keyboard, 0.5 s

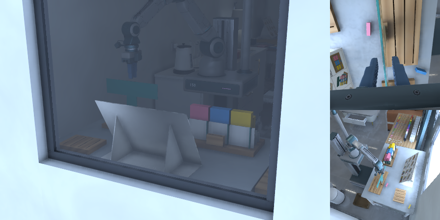R -162 433 2024, 1 100 -1, 49 0 87, 24. Base. Camera 1507, 0 29 96, 100 1 0

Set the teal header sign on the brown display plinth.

> a3 f1 w1
